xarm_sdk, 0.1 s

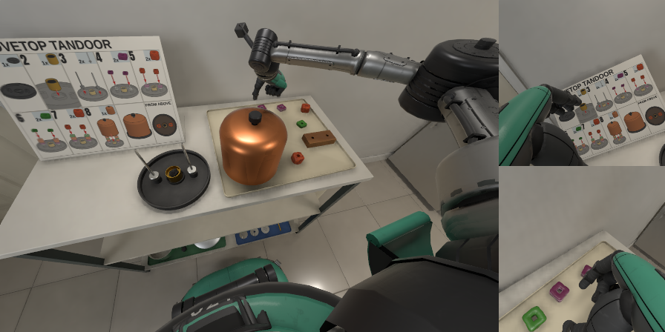R 644 -280 112, 33 13 -94, 33 -94 -1, 29, tips 15 16 124, 15 77 126, 6 43 74, -10 40 66, -22 39 59. L 396 271 365, 34 -25 -91, -94 0 -35, 96, tips 15 12 123, 21 -106 124, 4 -106 125, -13 -107 122, -28 -104 102. Base. Camera 147 -28 444, 53 -24 -81, -34 -94 6
right.set_servo_cartesian([643.9, -280.1, 111.8, -179.2, -20.4, 19.1])
right.set_gripper_position(259)
right.move_thumb(15.4, 16.0, 124.4)
right.move_index(15.2, 77.1, 125.8)
right.move_middle(6.4, 43.3, 74.2)
right.move_ring(-10.1, 40.3, 66.2)
right.move_little(-21.7, 39.0, 59.3)
left.set_servo_cartesian([395.6, 271.1, 365.1, -158.9, -13.6, -95.1])
left.set_gripper_position(850)
left.move_thumb(15.1, 12.0, 123.1)
left.move_index(21.1, -105.7, 124.2)
left.move_middle(4.0, -106.2, 125.3)
left.move_ring(-12.5, -106.9, 121.6)
left.move_little(-28.1, -104.4, 102.2)
base.move(0.0, 0.0, 0.0)

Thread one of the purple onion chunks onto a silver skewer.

right.set_servo_cartesian([649.7, -332.7, 101.8, -179.6, -20.5, 15.0])
right.set_gripper_position(258)
right.move_thumb(16.0, 15.6, 124.4)
right.move_index(15.3, 77.2, 125.8)
right.move_middle(6.4, 43.4, 73.8)
right.move_ring(-10.1, 40.2, 66.3)
right.move_little(-20.7, 38.6, 58.5)
left.set_servo_cartesian([395.8, 271.3, 364.9, -158.9, -13.6, -95.1])
base.move(0.0, -0.1, 0.0)
